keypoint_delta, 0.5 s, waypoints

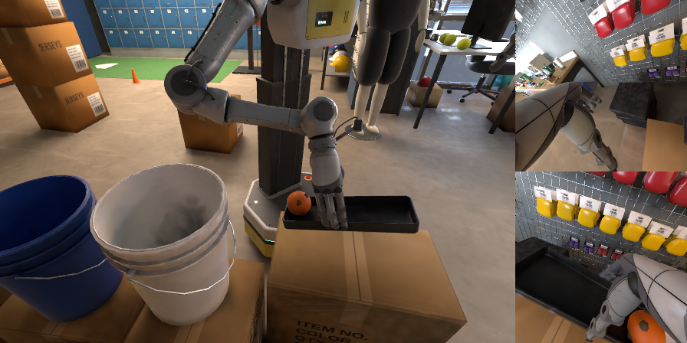R 193 439 443, 33 94 -9, -28 0 -96, 95, tips 9 -8 134, 25 104 137, 7 103 136, -11 103 132. L 504 134 478, 0 100 0, -54 0 84, 104, tips 9 10 133, 25 -112 135, 6 -113 135, -11 -113 131. Camera 1231, -1 59 81, 100 2 0

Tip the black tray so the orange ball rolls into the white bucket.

R424400470526488471519490505t497539502i498485502m499488499r500493501 L500500501500500499500500499
